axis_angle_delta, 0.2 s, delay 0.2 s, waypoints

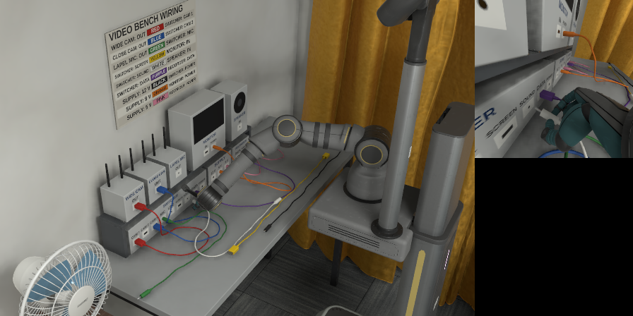R 569 211 24, 62 0 -79, 0 -100 0, 2, tips 16 27 90, 15 47 92, 5 38 53. Base. Camera -390 1476 1174, 46 -72 -52, -85 -53 0

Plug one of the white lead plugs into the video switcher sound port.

position: 0.5 0.0 0.3; rotation: 0.00 0.99 0.11 10.5; gripper: 0.0; thumb: 0.0 0.6 -0.2; index: 0.1 -0.5 -0.3; middle: 0.0 0.0 0.1
base: 0.0 0.0 0.0
